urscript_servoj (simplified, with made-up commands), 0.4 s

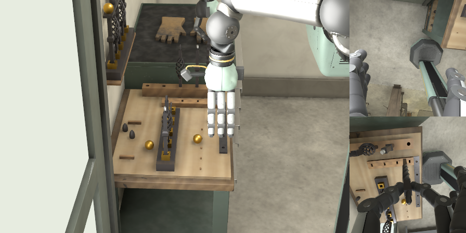R joints 128 71 -131 116 -82 11 -46, 416 -407 1150, -6 1 -100, -100 4 6, 5, tips 0 -13 144, 23 81 144, 0 10 146, -23 81 144. L joints 154 57 -142 127 -78 28 -123, 409 337 1269, 0 0 -100, 0 -100 0, 126, tips 0 76 145, 23 -74 147, 0 -74 147, -23 -74 147. Torso joints 923. Base. Camera 479 1578 2025, 3 -85 -52, -100 -3 -1
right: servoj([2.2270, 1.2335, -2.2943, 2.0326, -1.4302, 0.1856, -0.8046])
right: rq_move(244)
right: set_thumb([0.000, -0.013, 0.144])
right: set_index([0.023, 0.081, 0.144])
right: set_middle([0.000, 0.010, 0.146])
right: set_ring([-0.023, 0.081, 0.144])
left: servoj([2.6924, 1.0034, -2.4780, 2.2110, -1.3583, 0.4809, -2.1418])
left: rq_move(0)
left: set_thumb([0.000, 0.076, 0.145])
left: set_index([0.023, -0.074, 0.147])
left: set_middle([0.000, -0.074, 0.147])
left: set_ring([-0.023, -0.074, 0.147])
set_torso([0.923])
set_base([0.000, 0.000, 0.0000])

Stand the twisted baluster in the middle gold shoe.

right: servoj([2.1663, 0.9690, -2.2290, 2.0020, -1.3286, 0.2945, -0.5873])
right: rq_move(255)
right: set_thumb([0.000, 0.010, 0.131])
right: set_index([0.023, 0.078, 0.145])
right: set_middle([0.000, -0.025, 0.123])
right: set_ring([-0.023, 0.078, 0.145])
left: servoj([2.6929, 1.0056, -2.4784, 2.2133, -1.3581, 0.4795, -2.1410])
set_base([0.000, 0.000, -0.0002])
